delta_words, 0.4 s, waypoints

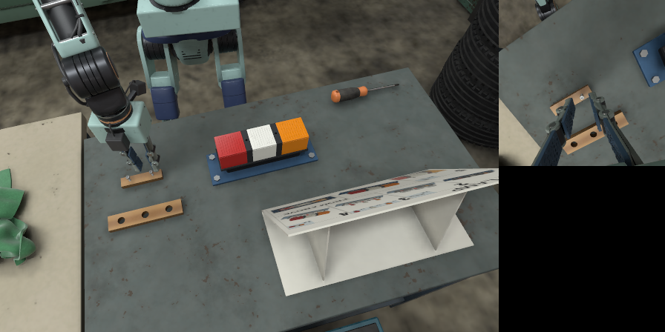R -264 652 392, 0 100 0, 100 0 -3, 30. Camera 720, -3 86 50, 100 4 0

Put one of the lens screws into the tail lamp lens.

R down 24 close 11
